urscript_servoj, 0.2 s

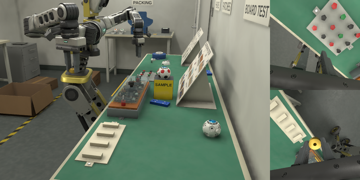R joints 75 135 -65 92 -79 104 -100, 62 -638 1044, 0 0 -100, -86 50 0, 29. L joints 111 42 -107 128 -79 78 -79, 326 129 939, 0 0 -100, 32 -95 0, 30. Torso joints 368. Base. Camera 296 -1580 1291, 0 94 -33, 100 0 0
servoj([1.3110, 2.3611, -1.1381, 1.6026, -1.3728, 1.8110, -1.7371]) # right
rq_move(188) # right
servoj([1.9417, 0.7363, -1.8679, 2.2380, -1.3806, 1.3698, -1.3773]) # left
rq_move(186) # left
set_torso([0.368])
set_base([0.000, 0.000, 0.0000])

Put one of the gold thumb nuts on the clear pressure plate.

servoj([1.3235, 2.3238, -1.1621, 1.6709, -1.3760, 1.7788, -1.7977]) # right
rq_move(207) # right
servoj([1.9412, 0.7362, -1.8680, 2.2371, -1.3806, 1.3697, -1.3780]) # left
set_base([0.000, 0.000, -0.0005])
